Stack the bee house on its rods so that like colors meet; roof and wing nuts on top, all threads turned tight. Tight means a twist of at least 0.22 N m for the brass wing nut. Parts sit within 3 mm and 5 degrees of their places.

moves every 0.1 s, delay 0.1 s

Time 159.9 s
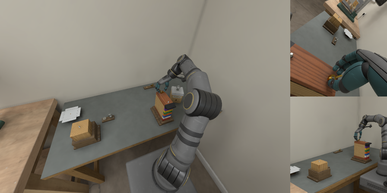C543 R524603376500600500400500505020t512523604i520555605m505556605e539553301

R498501500500568500500t501500500
R498500501500569500500
R499500501500570500500
R499500501501570500500t502501500m500499500
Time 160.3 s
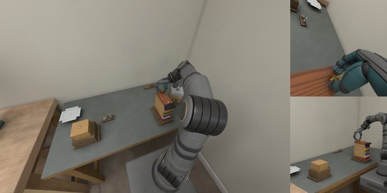C543 R524603377500600499429501570021t511522604i520555605m505556605e528546285

R499500501501570499500t503501500
R498499502501570499500e463501469
R499498503501570499500
R499499503501570500500
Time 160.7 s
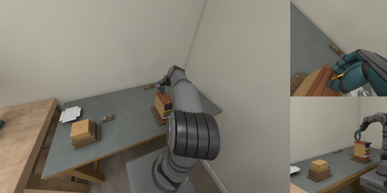C543 R523603377500600498505502600021t513523604i520555605m505557606e516546275

R499499504502569499500m500498499e470505506
R500499504502568499500t502501500m500497499e472506517
R501497504502567498500e465510527
R502497503501567499500e453518537
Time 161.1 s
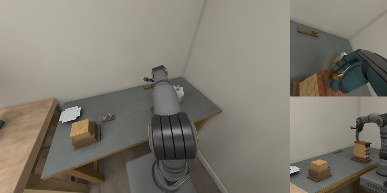C543 R523603378499600499563501577021t513522604i520555605m506557606e507547278

R502499503501568499500t501502500m500497499
R502502502500569499500
R502505502499564500500
R502505501499545500500
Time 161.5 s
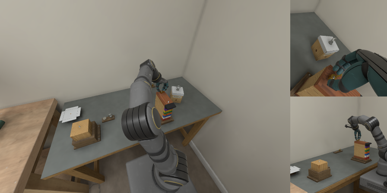C543 R524602378500600500599500515020t514523605i520555605m506556605e491557293

Rt500501500m499497499
hold
Rt499501500
Rt499500500
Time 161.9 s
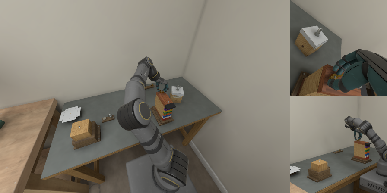C543 R524603378500600500600500494019t514524605i520555605m505555605e488562300

R500499500
R500493500500494500500
R500484500500486500500m500499500e510487486
R500481500500469500500e520475469
R500484499500451500500m500499500
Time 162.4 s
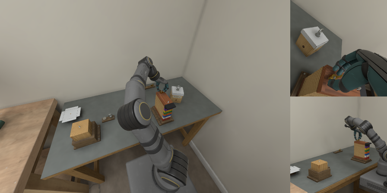C543 R524601378500600499600500502019t513524605i520555605m505554605e490559296

R499492498500438500500m500501500
R499499498500432500500e553468447
R499504499499430501500e547479455
R499505500499429500500e536488466
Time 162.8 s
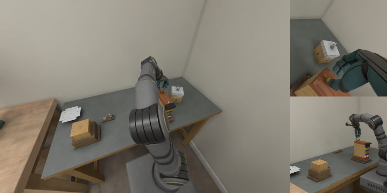C543 R524597378500600500579500561019t513524605i520555605m505555605e505548280

R499503499500428500500t500499500
R500501499501427500500
R502500499501426500500
R503500499501426500500
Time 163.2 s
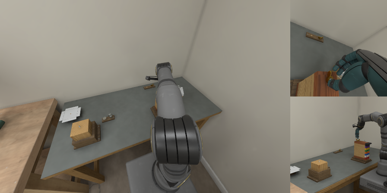C543 R523599377500600498505502600020t513523605i520555605m505555605e515546274

R503499500501425500500
R503499500501425501500
R502499501501424501500
R503499501501424501500
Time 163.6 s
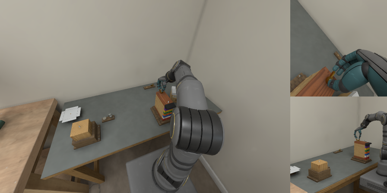C543 R524598376500600498439502580020t513523605i520555605m505555605e526546284

R503499501501424501500e544522558
R504500500501425501500
R504505500500439501500
R503514500500464501500
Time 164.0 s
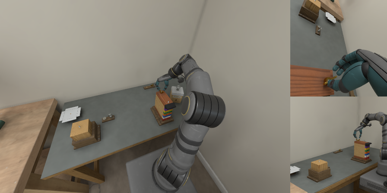C543 R524598376501600500401501510020t513523605i520555605m505555605e539554302

R500518500500498500500
R498514500500532500500
R498507499500557500500
R498502500500570500500
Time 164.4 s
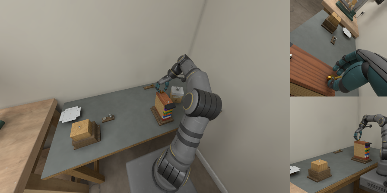C543 R524603376500600500400500507020t513523605i520555605m505555605e538552299

R499500500500576500500
R499500501500577500500t501501500m500500501
R499500501500577500500t502501500
R499500501501576500500
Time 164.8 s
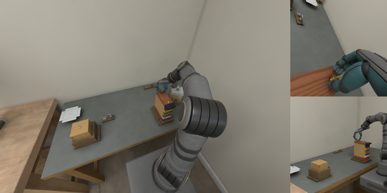C543 R524604377500600499435501576021t511522605i520555605m505556606e525546282

R499499502501575500500t503502500e460501468
R498498503502574499500m500499499e456505481
R499499504501574499500
R499499504501575499500e449511511
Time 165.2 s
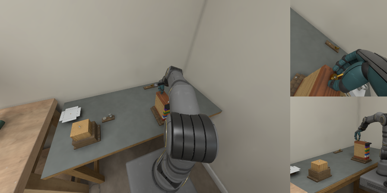C543 R523603377499600498509502600021t513523605i520555605m506557606e512546274

R501499504501576499500e442518525
R502499504501577498500t502501499m500497498
R502501503500577499500
R503503503500577499500
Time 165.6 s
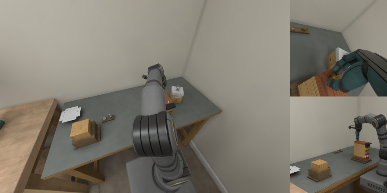C543 R523602378500600500578501562020t513523604i520555605m506557605e494553284

R502501502500566499500
R502492501500537499500
R501486500499502500500t500501500m499497500
R500484499500467501500
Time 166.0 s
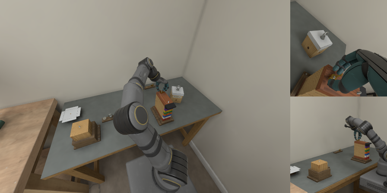C543 R524602378501600500600499504020t514523604i520555605m506556605e486562297

R500489498500443501500t499500500
R499495498500430500500m500501501
R499500498500425500500t499499501
R499504499499424500500
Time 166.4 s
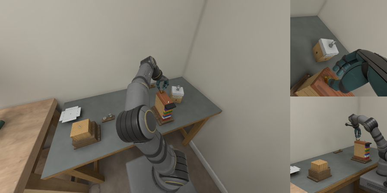C543 R524597378500600500583500556018t513524604i520555605m505554605e498551280

R500506499499424500500m500501500
R500506499499424500500
R501503499500425500500
R502501499501425500500
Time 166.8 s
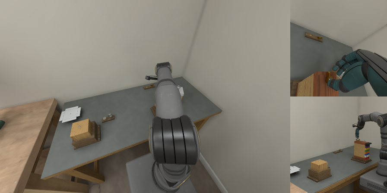C543 R523599377499600498505502600020t513523605i520555605m505555605e515546274

R503499500502424500500
R503499501502423500500
R503499501502423501500
R503499501501423501500e547516555
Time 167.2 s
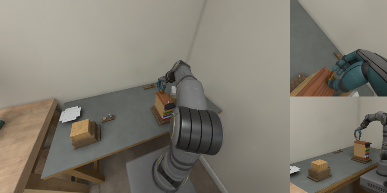C543 R524599377501600499431501573020t513523605i520555605m505556605e526546284

R503499500500423501500
R503499500500424501500
R504503500500434501500
R503513500
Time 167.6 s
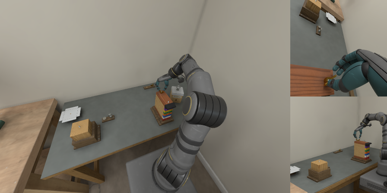C543 R524598376500600500400500500020t513523605i520555605m505556605e540554302

R501518500500489500500
R499515500500523500500
R498509499500547500500
R498503500500562500500
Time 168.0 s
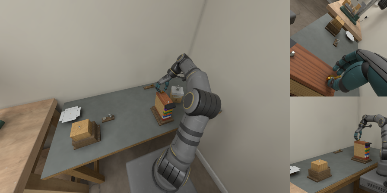C543 R524603376500600500400500496020t513523605i520555605m505556605e539554301

R499501500500568500500
R499500501500570500500t501501499
R499500501500570500500t502501499
R499500501501570500500
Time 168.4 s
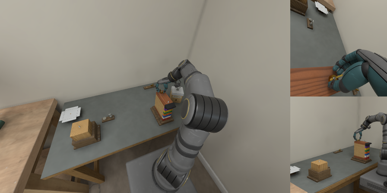C543 R524603377500600499422501562021t511523605i520555605m505556605e528546286

R499500501501570500500
R499499501501570500500m501499500e463499468
R498499502501570500500t502501500
R499499503501570499500
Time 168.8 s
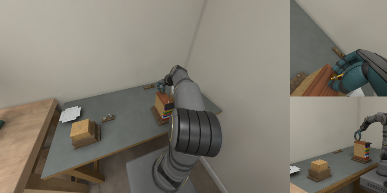C543 R524604377500600498485502599021t512523604i520555605m506557606e517545275

R499499504501569499500t502501500m500497499e470505505
R500499504501568498500m499497499e474506516
R501498504502567498500t503500501e469509526
R502497503502567498500e456517535
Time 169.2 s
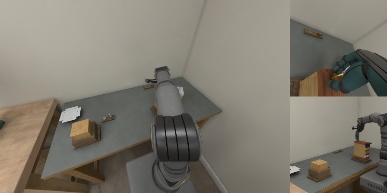C543 R523604377499600498562502578020t513523604i520555605m506557606e508547278

R502498503501568499500m499497498
R502501502500569500500t501501500m499497498
R502504502499565500500
R502505502499547500500m500497499
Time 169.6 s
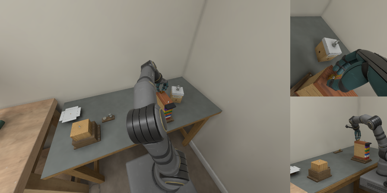C543 R524602378500600500597500526020t514523605i520555605m505556605e492557293

R501504501t499501499
hold
hold
Rm500498500
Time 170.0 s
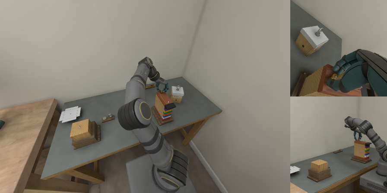C543 R524604378500600499600500494020t513523604i520555605m506555604e488561300

hold
R500499500500493500500t499501500
R500499500500483500500m499499500e508487482
R500494499500475500500
R500485499500471500500m499499500
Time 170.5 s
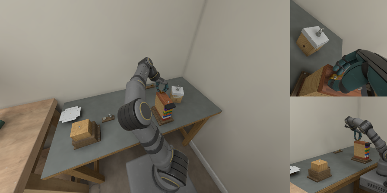C543 R524603378500600499600500503019t513523604i520555605m505555605e490559296

R500482499500463500500m500499500
R499484499501452500500t500499500
R499493499500440501500m501501500e548472454
R499500499500433501500e545478456
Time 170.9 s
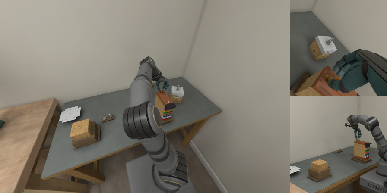C543 R524598378500600500586500551019t512523604i520555605m505554605e501550283

R499504499499430500500
R499503499500429500500
R500501499500429500500
R502500499501430500500
